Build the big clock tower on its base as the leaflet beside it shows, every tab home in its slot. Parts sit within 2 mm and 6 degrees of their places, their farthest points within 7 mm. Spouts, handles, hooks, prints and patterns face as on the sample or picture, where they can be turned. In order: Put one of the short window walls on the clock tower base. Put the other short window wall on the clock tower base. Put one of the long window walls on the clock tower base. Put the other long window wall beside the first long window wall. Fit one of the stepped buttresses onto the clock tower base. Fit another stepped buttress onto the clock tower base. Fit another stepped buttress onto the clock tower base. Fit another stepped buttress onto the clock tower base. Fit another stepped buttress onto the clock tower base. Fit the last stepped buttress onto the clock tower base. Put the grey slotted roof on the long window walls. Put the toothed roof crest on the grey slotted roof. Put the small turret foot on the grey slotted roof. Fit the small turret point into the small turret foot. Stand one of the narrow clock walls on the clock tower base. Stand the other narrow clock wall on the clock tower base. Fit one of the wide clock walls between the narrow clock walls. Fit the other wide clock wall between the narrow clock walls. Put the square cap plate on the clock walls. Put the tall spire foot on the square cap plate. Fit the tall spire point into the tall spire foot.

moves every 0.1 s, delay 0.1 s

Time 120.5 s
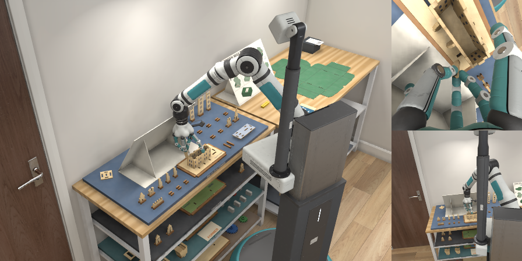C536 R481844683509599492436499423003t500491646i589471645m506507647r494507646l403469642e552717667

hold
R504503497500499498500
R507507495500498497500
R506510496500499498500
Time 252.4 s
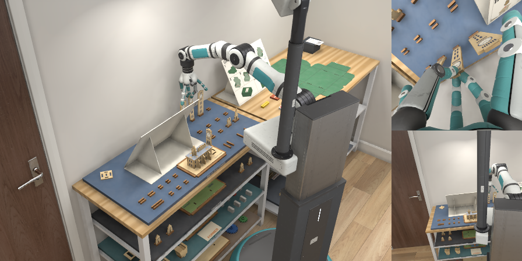C536 R485826780506600495424508564002t500492645i602467638m505507646r494507646l400467639e549732712

R502483499500499500500i493502504l507502504
R503475498500494501500i493502504l506502503
R504469496500488502500i493502504l505502503
R506466490499484501500
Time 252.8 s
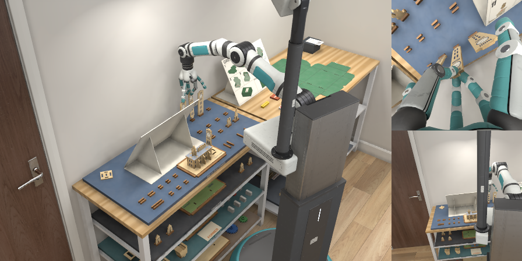C536 R485819780506600495421508561002t500492645i595469642m505507646r494507646l407470643e550728711

R509466483499482501500
R512470475500482502500
R515474470500482502500
R517481467499482501500
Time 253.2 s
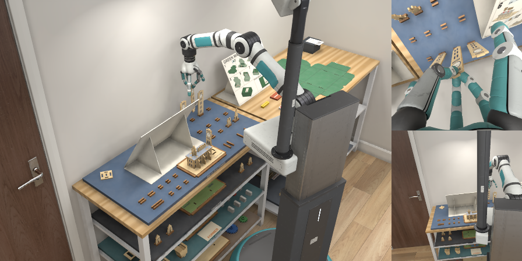C536 R489805773505600496408506538002t500492645i590470645m505507646r494507646l410471645e554713705

R517487465499482501500
R517492464500482501500
R518495463500483501500
R519497463499483501500
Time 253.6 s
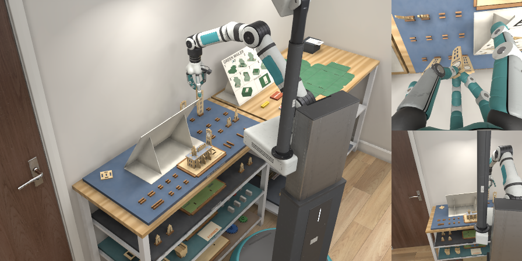C536 R496799758504600497401504511002t500492645i590470645m505507646r494507646l410471645e562697694

R518499463499482501500
R518501463500482501500
R518502463500482501500
R518503463500482501500
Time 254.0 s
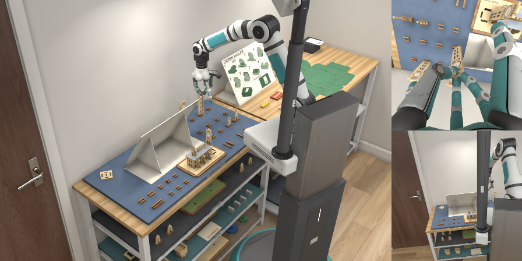C536 R503799741502600498401502484002t500492645i590470645m505507646r494507646l410471645e569687684

R518505463500482501500
R518507464499482500500
R518510465499482500500
R516514466500482501500
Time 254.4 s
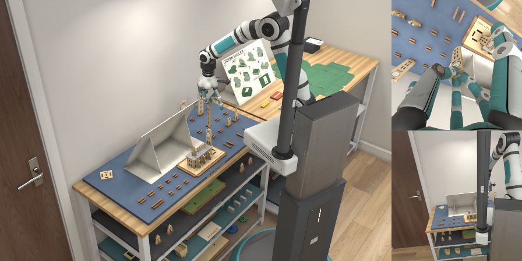C536 R511802725502600499410501457002t500492645i590470645m505507646r494507646l410471645e576681675

R516517468500483501500
R514523473500483501500
R511528479500483501500i499501500m483477478r519476476
R507527487500487501500
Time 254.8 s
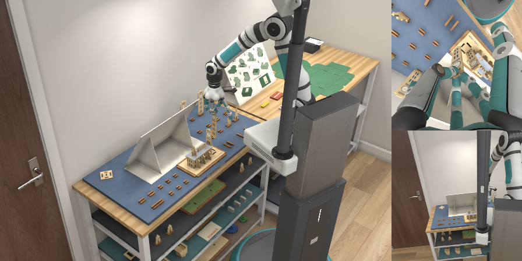C536 R517810711500600500425500434002t500492645i590470645m505507646r494507646l410471645e579679670

R503520495500491500500
R502510499500495500500
hold
hold
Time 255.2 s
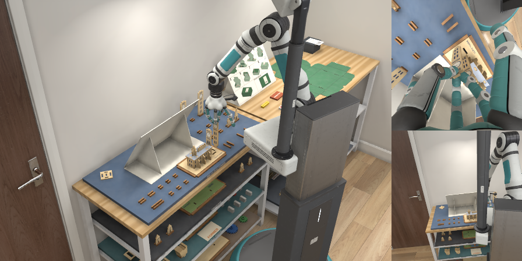C536 R519820708500600500436500423002t500492645i589471645m505507646r494507646l410471645e575680671

hold
hold
hold
R497505494
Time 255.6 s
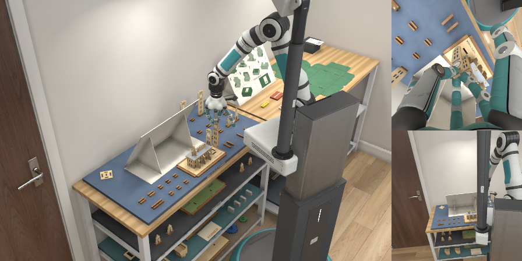C536 R519820708500600500436500423002t500492645i589471645m505507646r494507646l410471645e575680671

R493509490501500501500
R495506492
R500501497
hold
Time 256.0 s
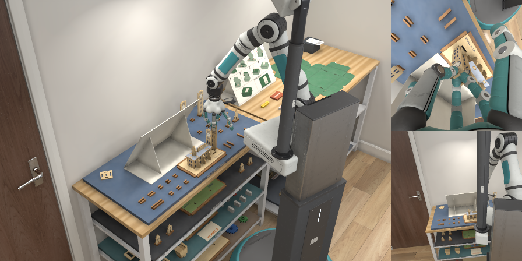C536 R517823705499600501436500423002t500492645i589471645m505507646r494507646l410471645e573681671

hold
hold
hold
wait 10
R501503500
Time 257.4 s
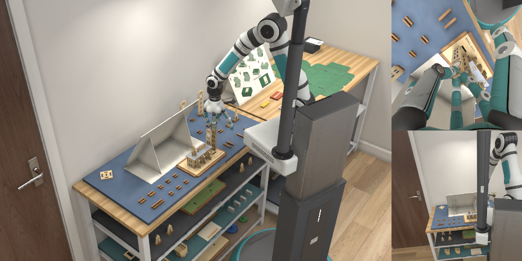C536 R517823705499600501436500423002t500492645i589471645m505507646r494507646l410471645e573681671

R501507500
R501505500
hold
R502501499
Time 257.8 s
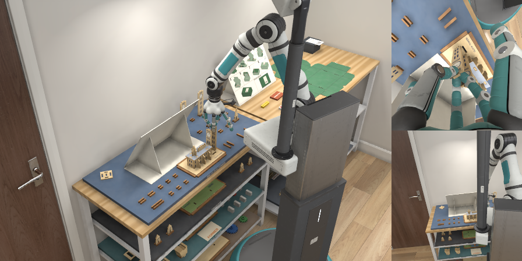C536 R516824705499600501436500423002t500492645i589471645m505507646r494507646l410471645e572682672

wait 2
R502506500
R502511500m484478479r519476475
R502509499
R502505499
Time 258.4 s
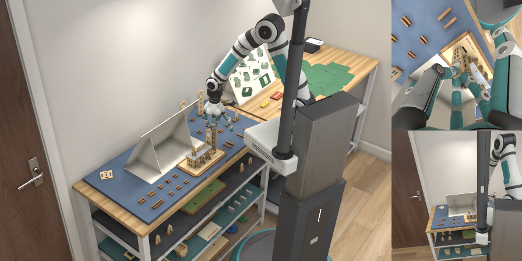C536 R516826705499600501436500423002t500492645i589471645m505507646r494507646l410471645e571683673

Rt500530474m483477477r517476477
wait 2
R502502500
R502500500499500500500t500524482m487482484r514481484
Rt500509495m495493495r505493495
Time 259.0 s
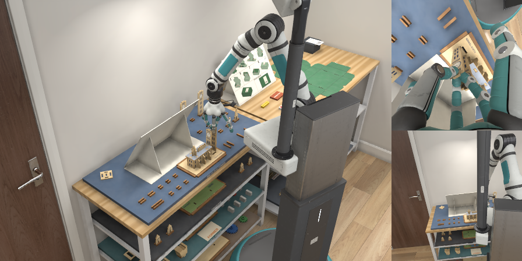C536 R517826705499600500436500423002t500492645i589471645m505507646r494507646l410471645e571683673

Rt500499500m500499500r500500499
Rm500500499r500500499
Rt500500499m500500499
Rt500500499m500500499r500500499
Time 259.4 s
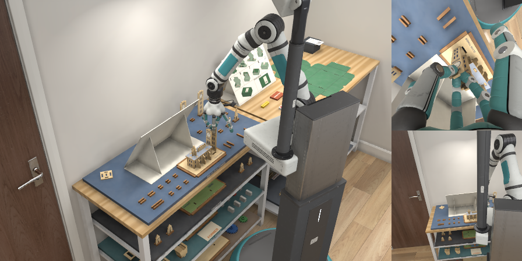C536 R517826705499600500436499423006t500489646i589471645m507509646r493509646l410471645e571683673

Rt500499499m501501500r499501500
Rt500499499
hold
hold
hold
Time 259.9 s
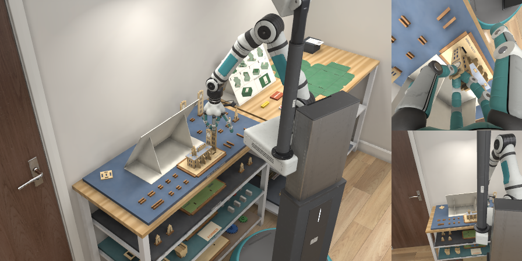C536 R517826705499600500436499423009t500488645i589471645m508510646r492510646l410471645e571683673

R501494500t500496501i510497495m502504500r498504500l490497495
R501488500t500495501i513496492l487496492
R502483499t500495501i513496492m502504500l487496492
R502480500500501500500t500497501i512496491r499502501l490496492
